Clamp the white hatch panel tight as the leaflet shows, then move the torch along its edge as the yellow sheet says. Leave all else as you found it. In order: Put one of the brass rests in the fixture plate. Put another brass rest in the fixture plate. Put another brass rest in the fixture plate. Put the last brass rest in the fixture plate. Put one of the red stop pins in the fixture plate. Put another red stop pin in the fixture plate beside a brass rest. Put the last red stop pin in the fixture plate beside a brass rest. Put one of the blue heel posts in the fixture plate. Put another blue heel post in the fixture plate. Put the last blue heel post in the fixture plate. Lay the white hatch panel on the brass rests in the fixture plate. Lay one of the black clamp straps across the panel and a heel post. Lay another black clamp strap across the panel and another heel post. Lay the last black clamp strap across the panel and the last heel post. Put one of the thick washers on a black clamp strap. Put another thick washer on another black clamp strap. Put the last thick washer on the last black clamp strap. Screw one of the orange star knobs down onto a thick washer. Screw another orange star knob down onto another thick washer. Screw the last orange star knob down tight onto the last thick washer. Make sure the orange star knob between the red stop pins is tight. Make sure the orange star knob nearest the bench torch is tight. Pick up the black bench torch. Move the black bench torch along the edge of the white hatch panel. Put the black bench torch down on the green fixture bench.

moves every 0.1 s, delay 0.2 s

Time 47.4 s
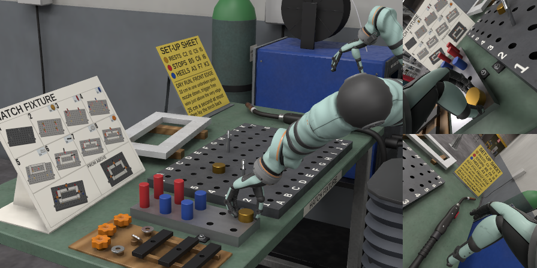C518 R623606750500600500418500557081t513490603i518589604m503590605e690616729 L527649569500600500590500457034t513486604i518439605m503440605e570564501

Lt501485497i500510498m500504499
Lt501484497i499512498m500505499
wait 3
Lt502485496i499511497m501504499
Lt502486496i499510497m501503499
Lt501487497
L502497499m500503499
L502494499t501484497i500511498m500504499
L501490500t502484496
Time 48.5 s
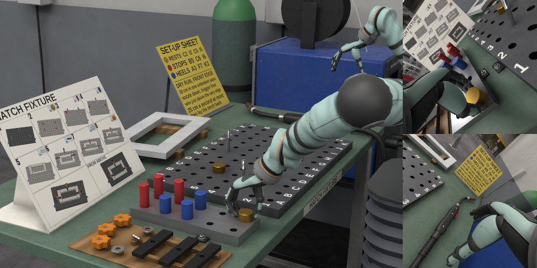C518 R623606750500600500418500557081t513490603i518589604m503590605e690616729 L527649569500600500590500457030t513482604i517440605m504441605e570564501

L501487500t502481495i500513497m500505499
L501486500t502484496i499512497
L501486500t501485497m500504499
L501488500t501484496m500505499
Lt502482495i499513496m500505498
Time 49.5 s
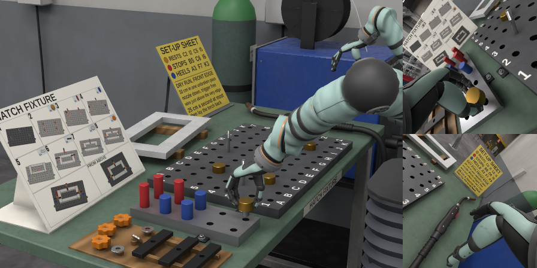C518 R623606750500600500418500557081t513490603i518589604m503590605e690616729 L527642569500600500590500457029t513482604i518440605m503441605e573558501

L502478503
L502467509
L502462519500501500500
L503464531500502500500
L504472541501505500500
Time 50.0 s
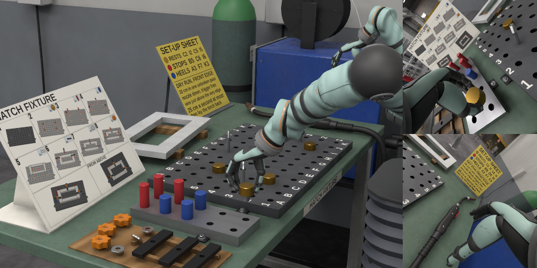C518 R623606750500600500418500557081t513490603i518589604m503590605e690616729 L527632572500600500590500457029t513482604i519440605m503441605e575552502

L504482547501510500500e462553511
L503490551500511500500e455556523
L504495553500510500500
L506497553500508500500
L507497552500508501500
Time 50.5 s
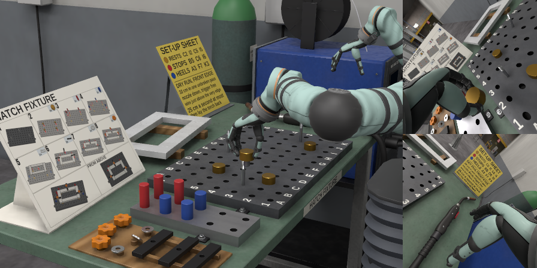C518 R623606750500600500418500557081t513490603i518589604m503590605e690616729 L529621594501600500584499446029t513482604i519440605m503441605e560572507

L508498551501508501500
L509498551501508501500
L509499551501508500500
L509499551501508500500
L509498551501508500500
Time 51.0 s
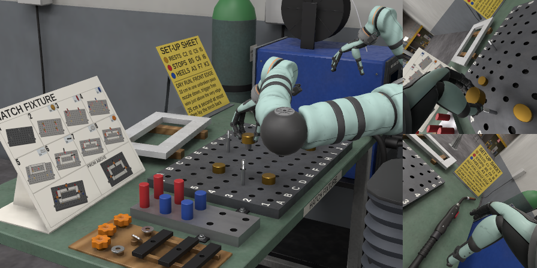C518 R623606750500600500418500557081t513490603i518589604m503590605e691616729 L532621626500600499573499432029t513482604i519440605m503441605e542588534

L510498550501508501500
L511498550501508501500
L511498549502507500500
L512499549502507500500e507508547
L512499549501508500500e510507547
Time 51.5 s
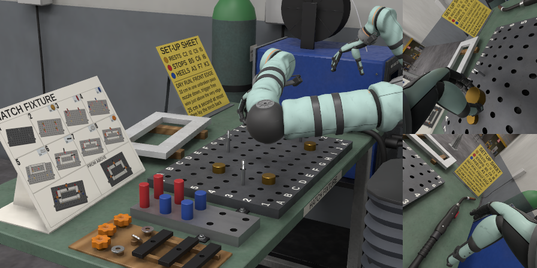C518 R623606750500600500418500557081t513490603i518589604m503590605e691616729 L538621655500600499562499421029t513482604i519440605m503441605e537592562

L512499549501508500500
L513499549502508500500
L513501548502509501500
L514505547502511500500
L513513544502509500500
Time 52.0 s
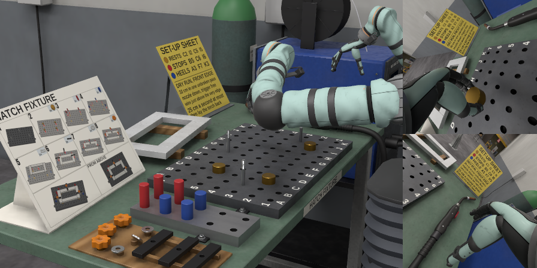C518 R623606750500600500418500557081t513490603i518589604m503590605e691616729 L545621684501600499549499413029t513482604i519440605m503441604e543594589

L511523540502505500500
L507532530502502501500
L504537518
L501533507t503481494i498514496m501504499
L499523501
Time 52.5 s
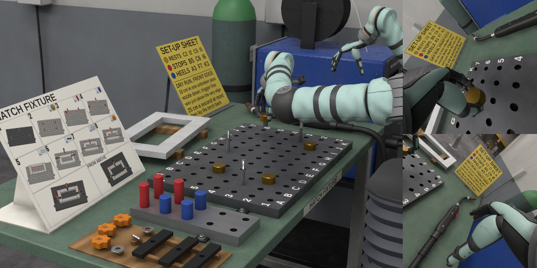C518 R623606750500600500418500557081t513490603i518589604m503590605e691616729 L552634706500600499538499407029t513482604i519440605m503441604e556596609

L498513498501500500500
Lt503480494
Lt502479494i499515496m501505499
Lt502478494i499516496
hold
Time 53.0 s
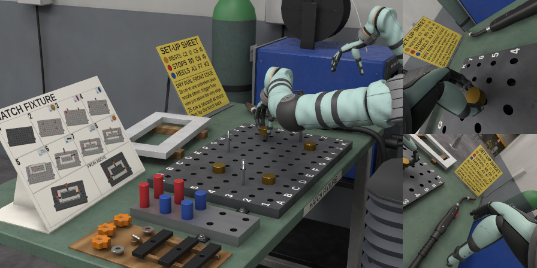C518 R623606750500600500418500557081t513490603i518589604m503590605e691616729 L552643707500600500538500407029t514482604i517440605m504441605e559602611

Lt502479494
Lt501480495i500515496
L500497497t501482495m500504499
Li499514496
Lt501483496
Lt501484496i499513497
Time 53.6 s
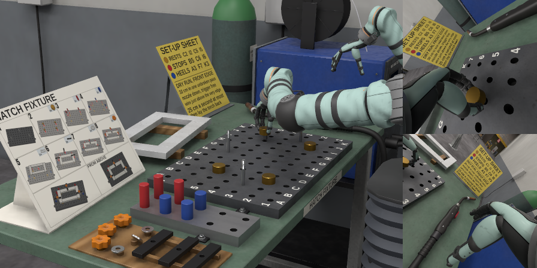C518 R623606750500600500418500557081t513490603i518589604m503590605e691616729 L551643707500600500538500407029t513482604i518440605m504441605e559602611

hold
L501498498i500512497m501503499
L501500498
L501503498
L501506499
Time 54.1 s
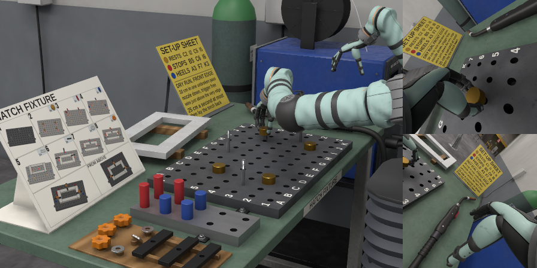C518 R623606750500600500418500557081t513490603i518589604m503590605e691616729 L551643707500600500538500407029t513482604i518440605m504441605e559602610

L501508499t501482496i499514497m500504499
L501508498i499514496
L501507498t502482495
L500503498
Lt502483496i499513497
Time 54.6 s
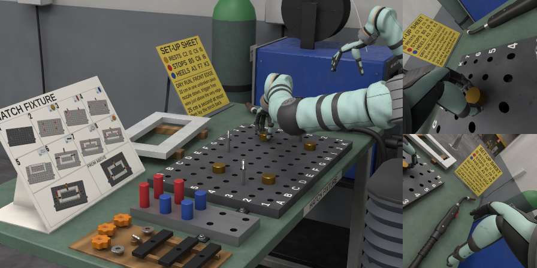C518 R623606750500600500418500557081t513490603i518589604m503590605e691616729 L552648707500600500538500407029t513482604i518440605m504440605e560604610

hold
hold
L501499498t501491498i500507498m500502499
Lt500500499i501500500m500501500
Lt500501500i500499500m500499500
Lt500502500i500499500m500498500
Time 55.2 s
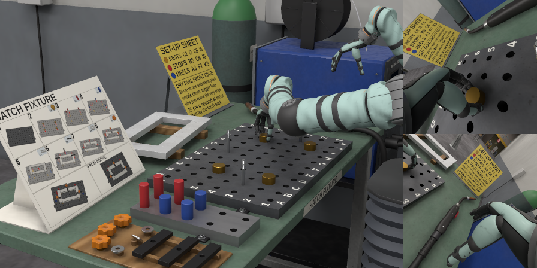C518 R623606750500600500418500557081t513490603i518589604m503590605e691616729 L552649707500600500538500407029t513482604i517440605m504440605e560605610

Lt500502500i499498500m500497500
hold
Li500498500
Li500499500
L500494499
L500488499i500501500
L499478496
L496466492
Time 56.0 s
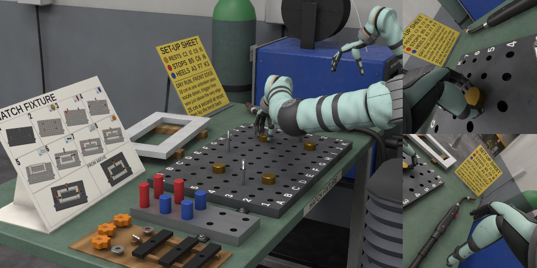C518 R623606750500600500418500557081t513490603i518589604m503590605e691616729 L552649707500600500538500407036t512485604i517436605m503437605e560605610

L490463483
L481468471
L475477464500496500500e476492471
L475485463500490499500
L475491462499486499500
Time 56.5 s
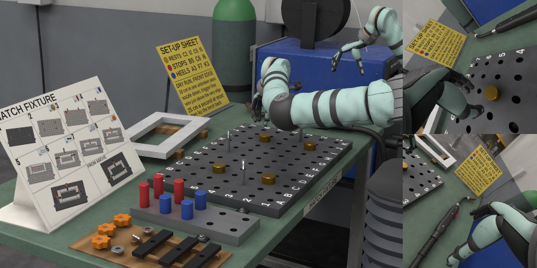C518 R623606750500600500418500557081t513490603i518589604m503590605e691616729 L547633700500600500538500407036t512485604i517437605m503437605e553600604

L472495459499485500500
L470497456500486500500
L469498455500488500500
L468499454499489500500
L468499454499489499500
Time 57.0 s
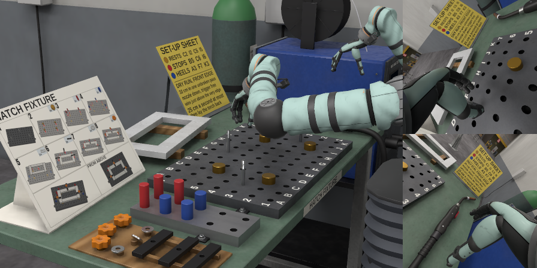C518 R623606750500600500418500557081t513490603i518589604m503590605e691616729 L532629679500600501559501419036t512485604i517437605m503437605e542599585

L469500454499489499500
L469499454499489500500
L469499455500489500500
L469499455500489500500
L469499455499489500500
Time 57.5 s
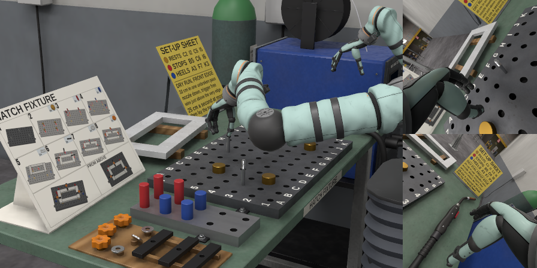C518 R623606750500600500418500557081t513490603i518589604m503590605e691616729 L514629654500600501574500433036t512485604i517437605m503437605e538598564

L469499455499489500500
L469499455500489500500
L469499455500489500500
L471499457500487500500
L473500460499484500500
